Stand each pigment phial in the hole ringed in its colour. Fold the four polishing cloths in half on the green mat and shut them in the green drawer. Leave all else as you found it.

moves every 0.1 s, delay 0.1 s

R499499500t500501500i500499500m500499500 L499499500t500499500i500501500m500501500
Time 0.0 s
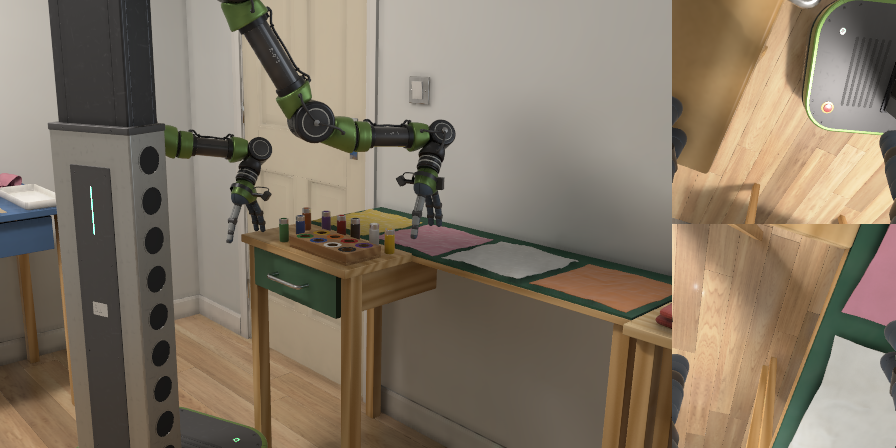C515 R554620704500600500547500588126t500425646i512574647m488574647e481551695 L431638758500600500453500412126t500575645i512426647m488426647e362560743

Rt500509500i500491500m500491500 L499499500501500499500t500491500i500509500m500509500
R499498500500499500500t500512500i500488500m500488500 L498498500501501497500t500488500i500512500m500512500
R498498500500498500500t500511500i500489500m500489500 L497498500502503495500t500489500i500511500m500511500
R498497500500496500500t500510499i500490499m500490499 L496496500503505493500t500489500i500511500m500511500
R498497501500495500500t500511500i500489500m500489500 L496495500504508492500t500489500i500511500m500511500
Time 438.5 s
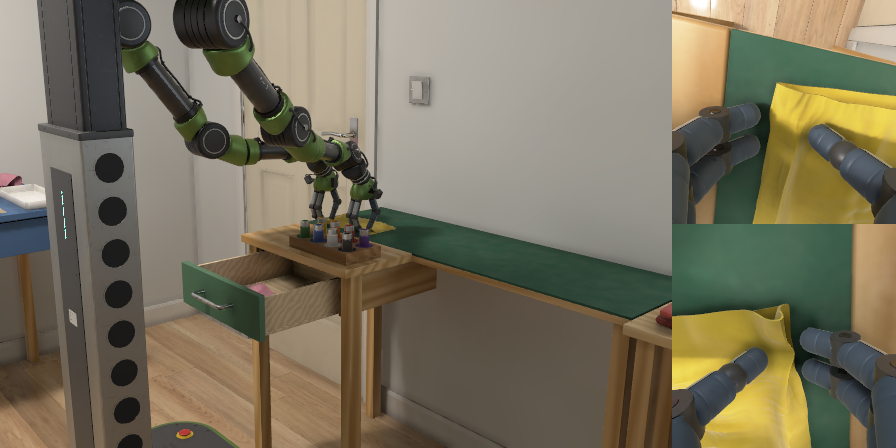C515 R518640783501600501421501439022t500480646i512519646m488519646e465555699 L489640815501600501568499573032t500525645i512476647m488477646e407570753

R500504498 L499504499
R500504498 L500505499
R499505497 L500505499
L499506499
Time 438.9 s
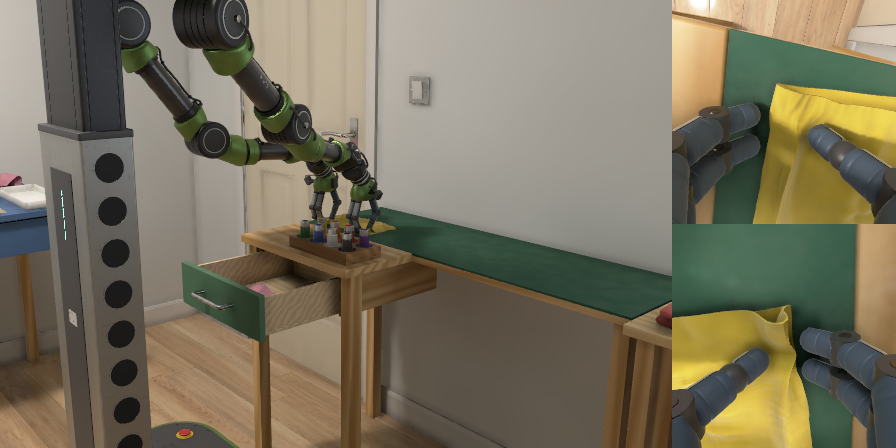C515 R518641783502600501421502438021t500481645i512519646m488519646e466554700 L489641815501600501568499573032t500525645i512476646m488477646e407570753

Rt500498501
Rt500497501 Lt500501501
L499505499i500501501m500499501
Rm500500501
Rt500497501i500500501 L499505498499500501500
Lt500502501
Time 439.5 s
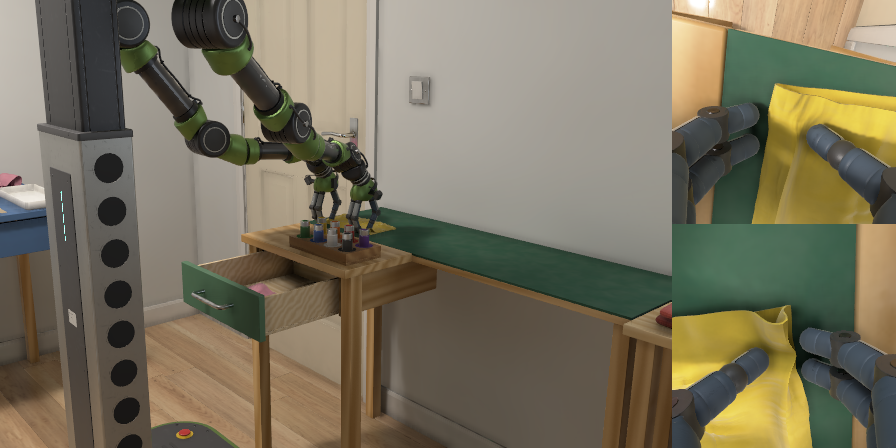C515 R518641783502600501421502439021t500481645i512519646m488519646e466553701 L489641816501600501568498573031t500524645i512475647m488476647e408569753

Li500502500
Rt500496501
hold
Rt500496502 Lt500503501
Rt500501501i500496500m500496500 Lt500497501i500506500m500504500
R499504498t500503501i500495500m500495500 L499505498t500496500m500505500
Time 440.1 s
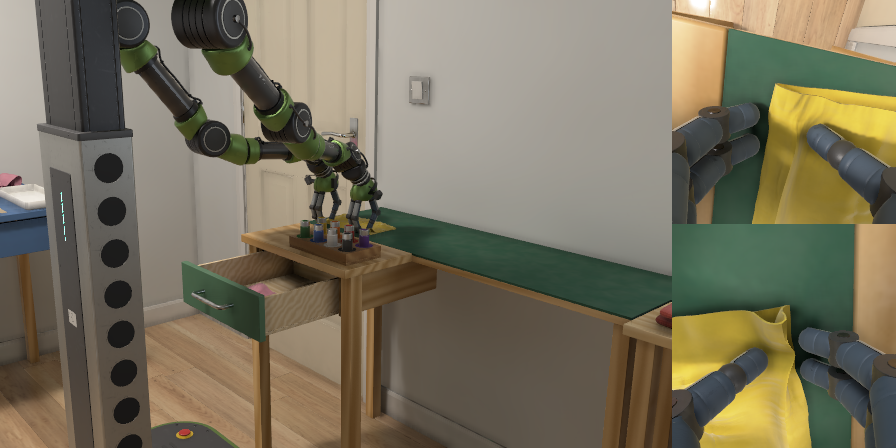C515 R518641783501600501421502438021t500480645i512518647m488518647e466553701 L489641816501600501568499573031t500524645i512475647m488476647e408569753

Rt500504500 Lt500495500
R499504497t500505500i500495500m500494500 L498504498t500495500i500506500m500506500
Rt500505500i500495500m500495500 Lt500500499i500506500m500505500
R497503496t500499500i500495500m500495500 Lt500501500m500505500
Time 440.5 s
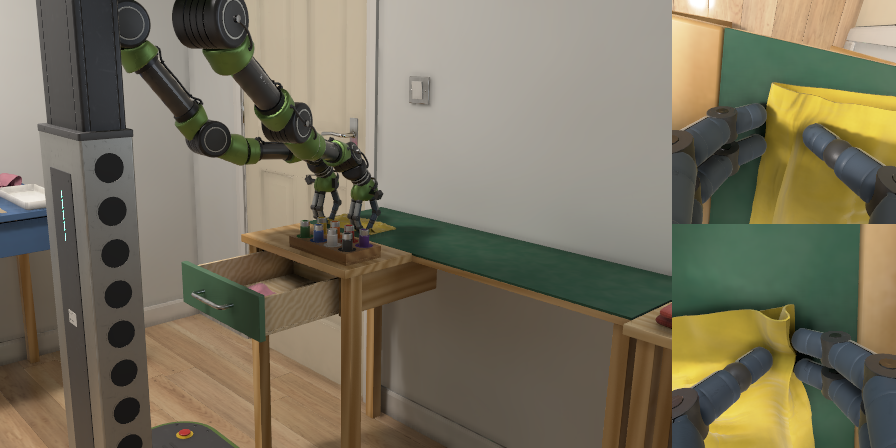C515 R519641783502600501421502439012t500484645i512513647m488513647e466553701 L490641816501600501568498573023t500521646i512481647m488482647e408569753

Rt500499500i500495500m500494500 Li500506500m500506500
R497504496i500495500m500495500 Li500506500m500505500
Ri500495500m500495500 L498504498i500506500m500506500
R498505497i500494500m500494500 Li500507499m500506500
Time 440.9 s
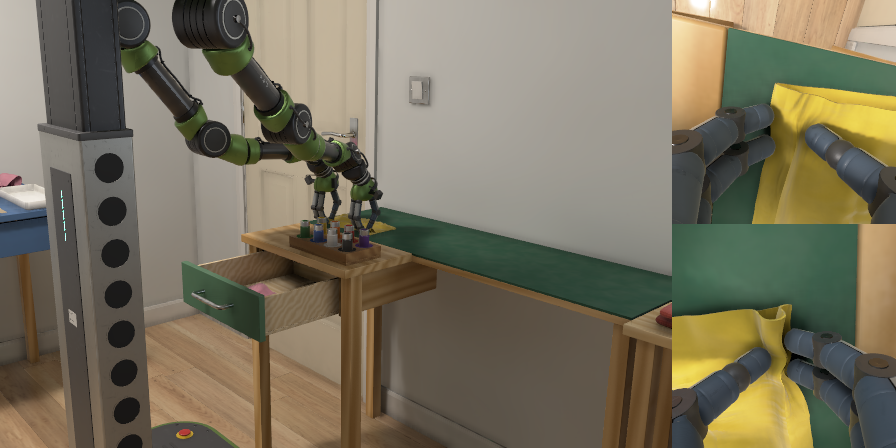C515 R518641783502600501421502439009t500482645i512509647m488508647e466553700 L490641815501600501568499573020t500523645i512485647m488488647e408569753

Ri500494499m500494499 L499505499i500507499m500506500
Ri500493499m500494499 L499505499i500507499m500506500
R499504497i500493499 Li500506499m500506499
Ri500493499m500497500 Li500505500m500507499
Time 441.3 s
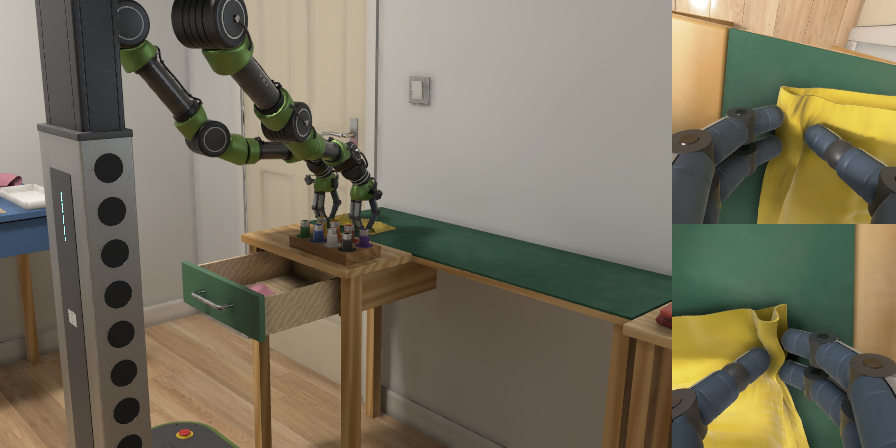C515 R518641783502600501421502439005t500482646i512507648m488502647e466552701 L489641815501600501568499573014t500523645i512492647m488492647e408569753

Rt500512495i500490495m500492496 Li500505500m500507499
Rt500523489i500481490m500484491 Li500505500
Rt500530483i500475485m500478486 Li500503500m500503500
Rt500527485i500478487 Lt500489497i500509496m500509496
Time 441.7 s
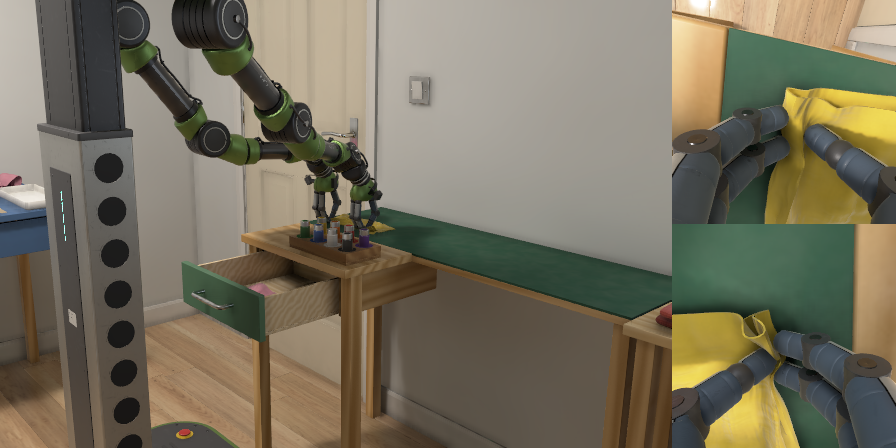C515 R518641783501600501421502439000t500487643i512500645m488499645e466553701 L489641815501600501568499573010t500523645i512494647m488498647e408569753

Ri500481489 Lt500477490i500518490m500517490
R499503497i500482489 Lt500469484i500525485m500523485
R499504497 Lt500474486i500521488
Lt500475487i500518490m500520488
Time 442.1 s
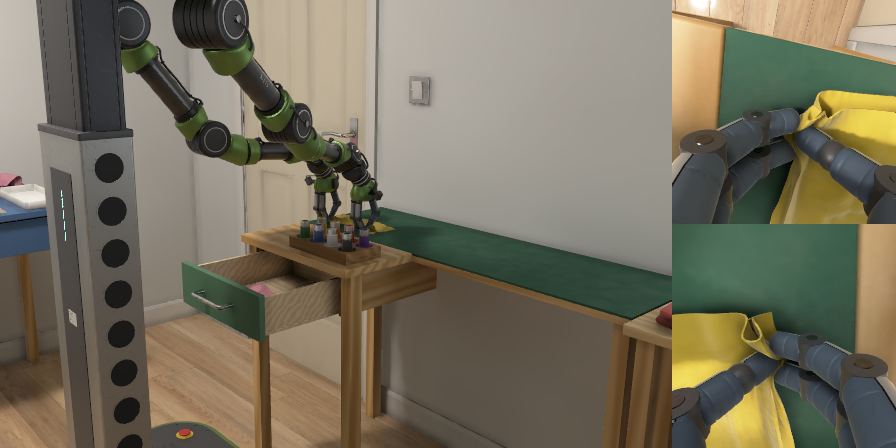C515 R518641783501600501421502439000t500488643i512499644m488499645e466553701 L490641816501600501568499573000t500516643i512502644m488502644e408569753

L498503498
L498504499
R499503497 L498505499
hold
hold
R499504497
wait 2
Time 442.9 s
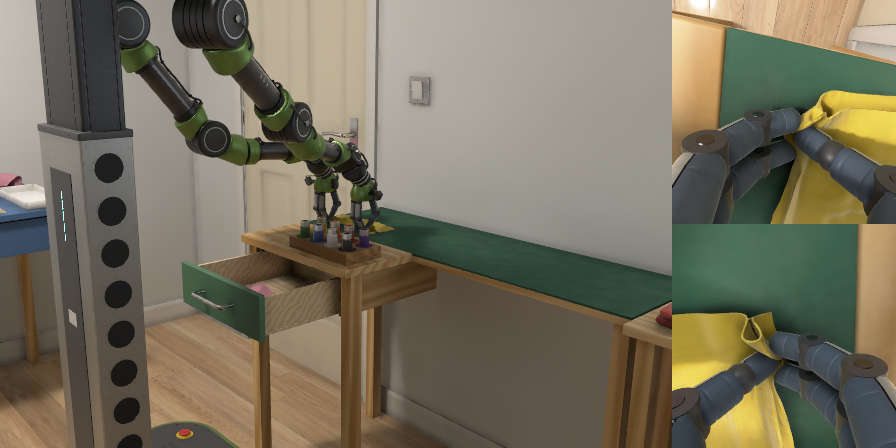C515 R518641783502600501421502439000t500488643i512499644m488499645e466553701 L490641815501600501568499573000t500516643i512502644m488503644e408569753

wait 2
R499502497 L498503499
R499500497 L499501499
R500495498 L499496499
R500489498 L500490500
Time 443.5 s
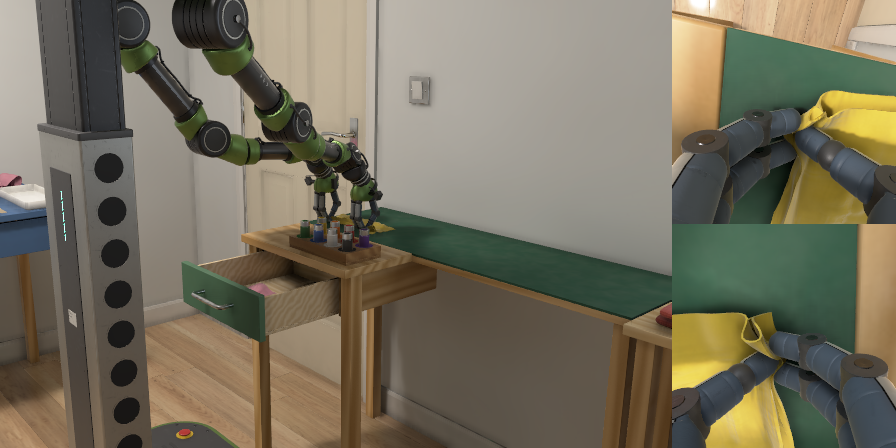C515 R518641783501600501421502439000t500488643i512499644m488499645e466553701 L490641816501600501568499573000t500516643i512502644m488503644e408569753

R501482499 L501483500
R501477499 L502477501
R502474500 L502474501501500499500
R502473500501500499500 L503473502
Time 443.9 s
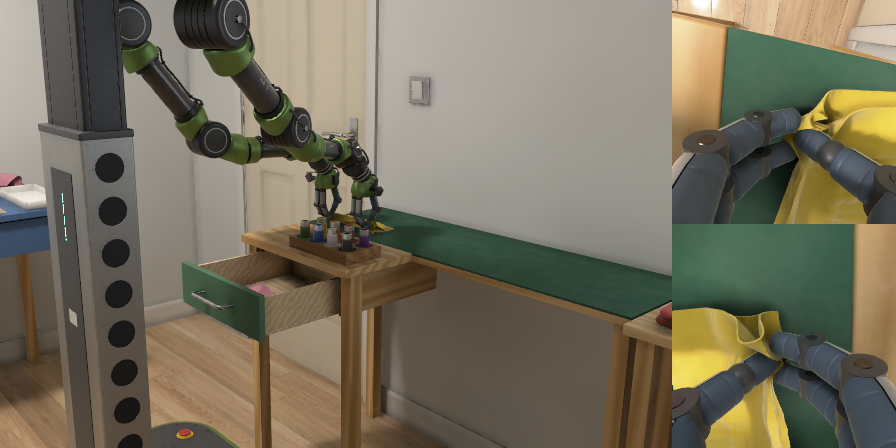C515 R519637783501600501421501439000t500488643i512499644m488499645e465556699 L490637816500600500568500573000t500516643i512502644m488503645e407569753

R503472501 L503473502501500499500
R503472501501500499500 L504473503501500499500
R503473501501500499500 L504473503502500498500
R503473501502500498500 L504473503
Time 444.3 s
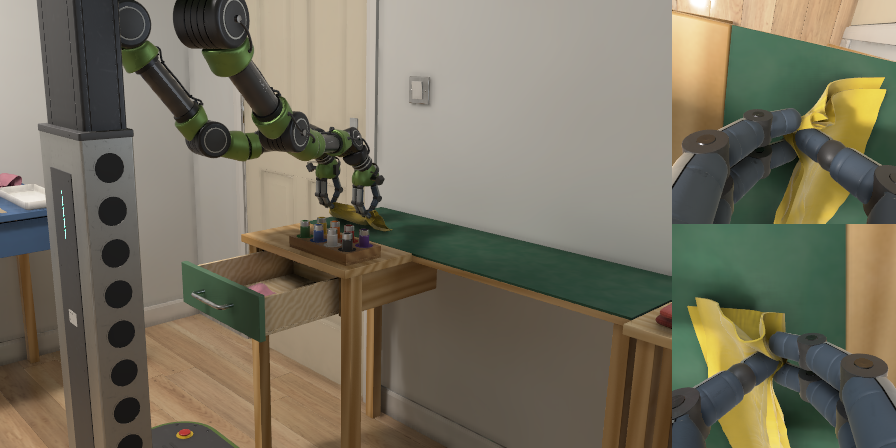C515 R520629784502600502421503439000t500488643i512499644m488499645e464558697 L491629817502600501568498573000t500516643i512502644m488503645e407569753

R503473500 L504473502502500498500
R503472500 L504472501
R502472499501499499500 L503472500501500498500
R501472499501499499500 L503472500501500498500
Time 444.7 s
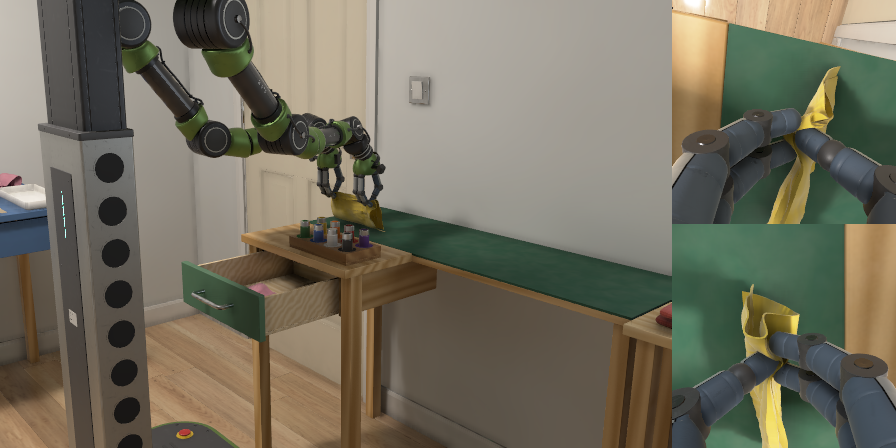C515 R521621785504600503421505439000t500488643i512499644m488499645e464559696 L493621818503600503568495573000t500516643i512502644m488503645e408569753

R500473497501500498500 L502472499
R500473497501500498500 L501472498502500499500
R499473496501500498500 L500472496502500498500
R499473496502500498500 L499474496
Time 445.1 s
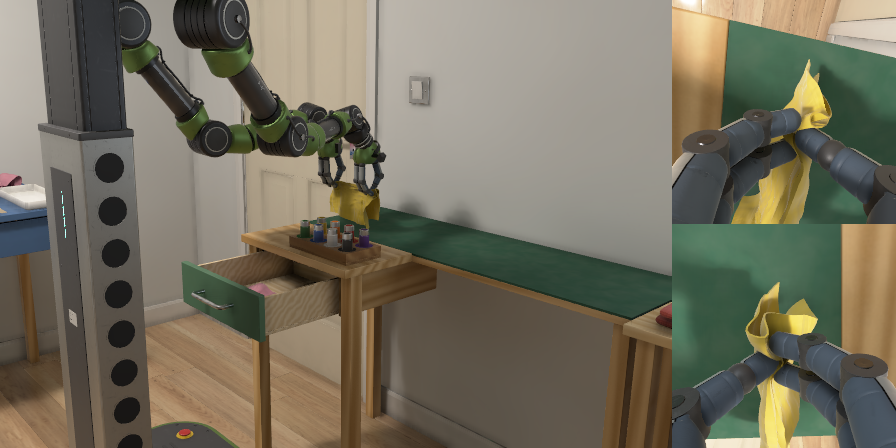C515 R521612784505600504422507438000t500488643i512499644m488499645e463560694 L494612818505600504568493573000t500516643i512502644m488503645e408569753

R499476495 L498477496
R499479495 L498480496501500499500
R499485496 L498484497
R499489497 L499489497
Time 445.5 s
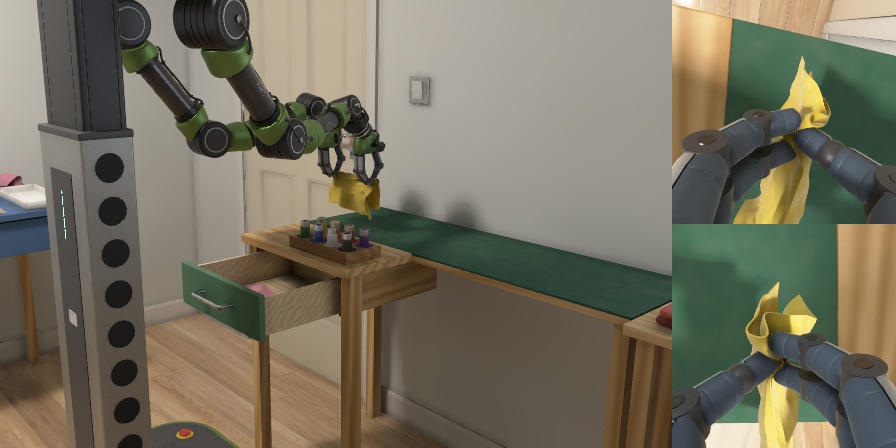C515 R521604784507600506422509438000t500488643i512499644m488499645e463562693 L494605817507600506568491573000t500516643i512502644m488503645e408569753

L499493498
hold
hold
hold
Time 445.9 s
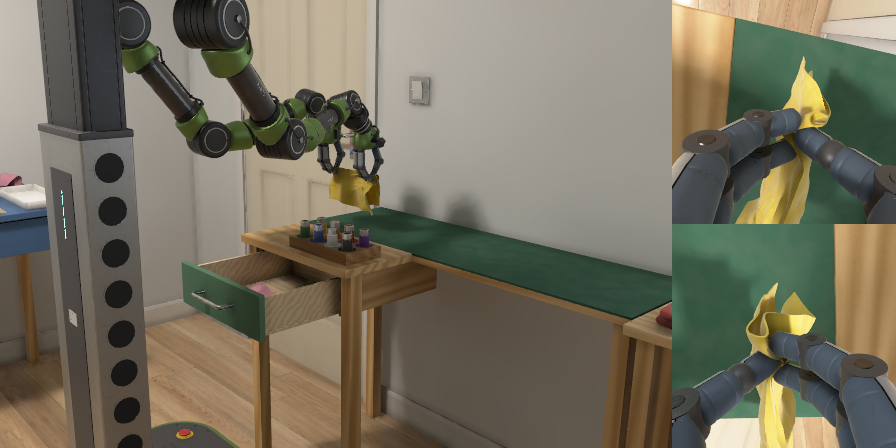C515 R521602783507600506422509438000t500488643i512499644m488499645e463562693 L494602817507600506568490572000t500516643i512502644m488503645e408569753

hold
hold
hold
hold
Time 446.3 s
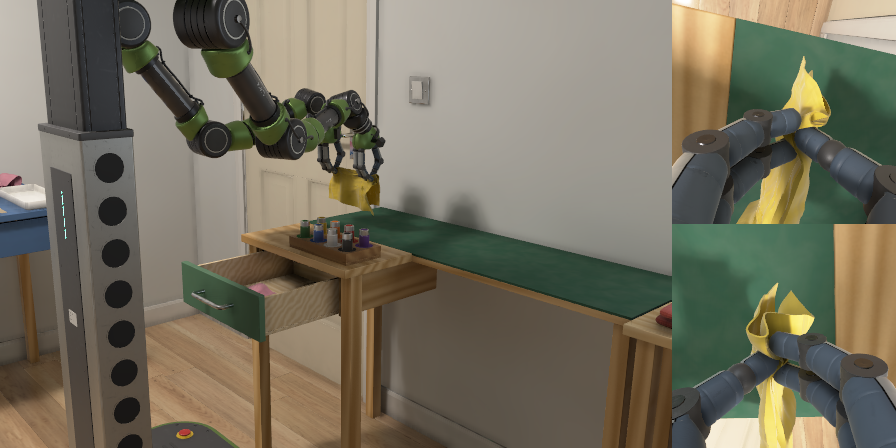C515 R521602783507600506422509438000t500488643i512499644m488499645e463562693 L494602817507600506568491572000t500516643i512502644m488503645e408569753

hold
hold
hold
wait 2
R498494497501500499500 L497494498
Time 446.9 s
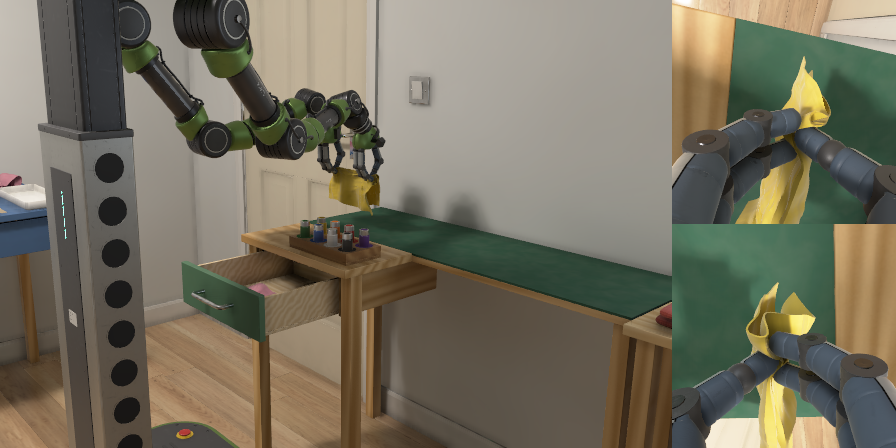C515 R521602783507600506422509438000t500488643i512499644m488499645e463562693 L494602817507600506568491572000t500516643i512502644m488503645e408569753

R496489495 L495489496501500499500
R492480492502500498500 L492480492501500498500
R490474488502500498500 L489474488502500498500
R488472484502500497500 L487472484502500497500
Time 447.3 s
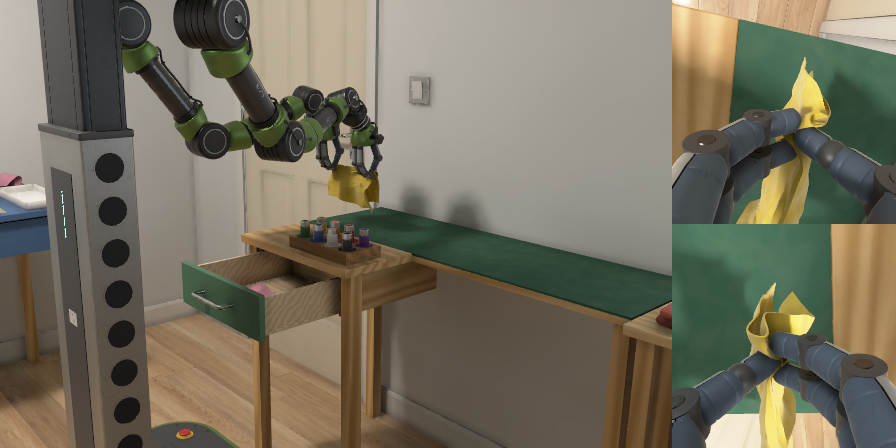C515 R520598782508599507422511438000t500488643i512499644m488499645e462563692 L492599815508599507568489572000t500516643i512502644m488503645e407570752

R486474480502500497500 L486474480502500497500
R482480474502500497500 L482480474502500497500
R477485467502500497500 L477484468502501498500
R471490460 L471490461502501498500
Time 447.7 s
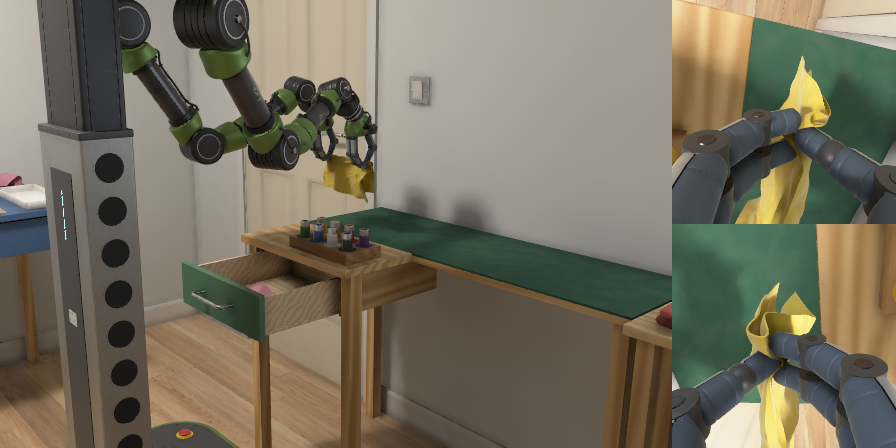C515 R515591776512599510422515439000t500488643i512499644m488499645e459567688 L488591809512599509568485572000t500516643i512502644m488503645e404573749

R467493455502500498500 L467493455502501498500
R465496452 L465496452
R465498450 L465497450501501500500
R465499449 L465499449
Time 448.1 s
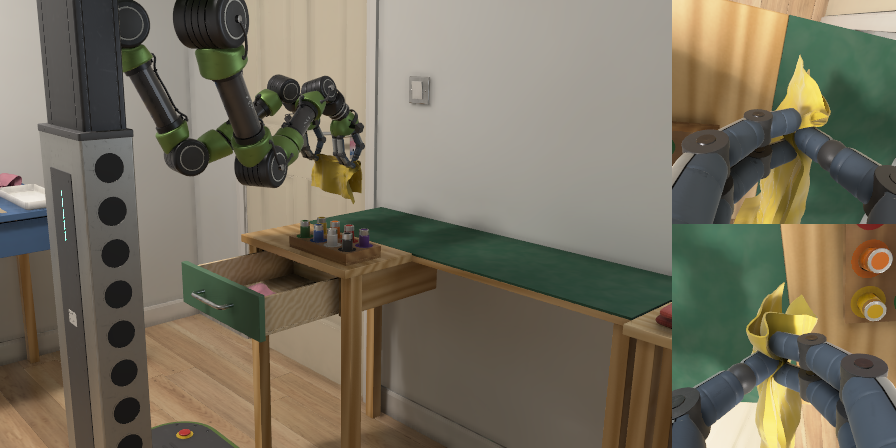C515 R505589762514598512423518439000t500488643i512499644m488499645e452576677 L478589796514598511568482571000t500516643i512502644m488503645e394580740

R465500449 L465500448500501501500
R465500448 L464501448
R464500447 L463500447500501500500
R464500448 L463500447500501500500
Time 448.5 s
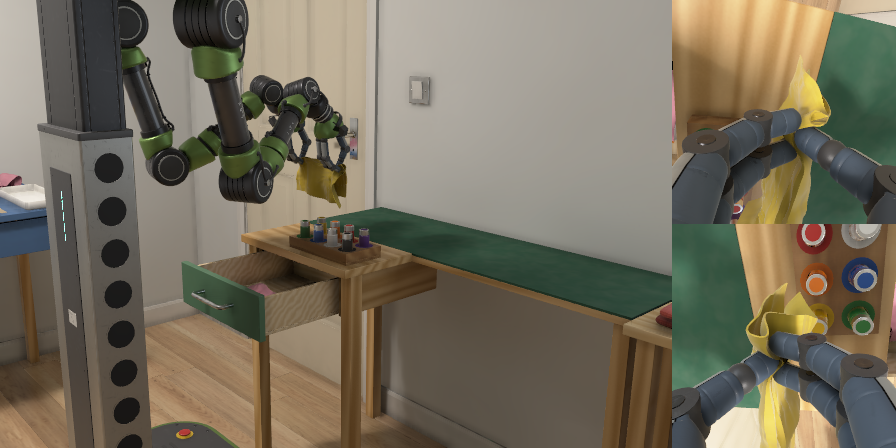C515 R495589746514598512423519439000t500488643i512499644m488499645e444583664 L467589779514598512569482570000t500516643i512502644m488503644e383585731

R464501449 L463501448
R466501451 L465501450499501501500
R468502453 L466502452499502501500
R468507455 L466507454
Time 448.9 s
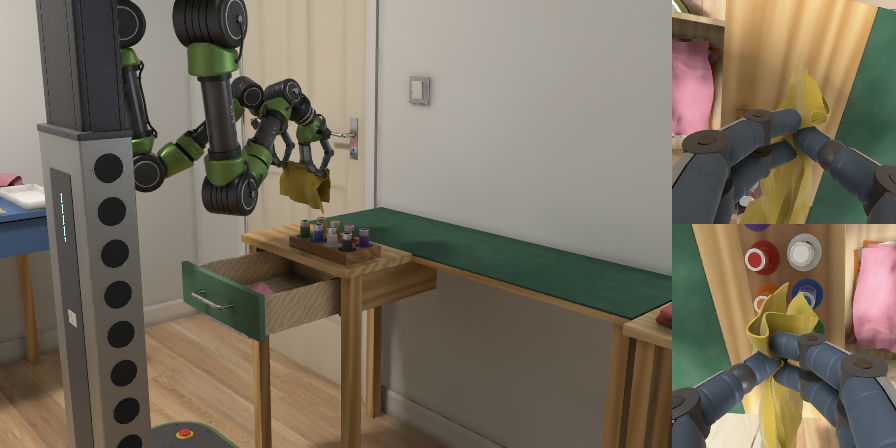C515 R484589730514598512423519439000t500488643i512499644m488499645e437587649 L456589763514598512570482569000t500516643i512502644m488503644e370587724

R469514458500500500500 L466514456500501500500
R471524462500500499500 L468523460501501499500
R476531468 L472531466
R483539477500500499500 L479539474
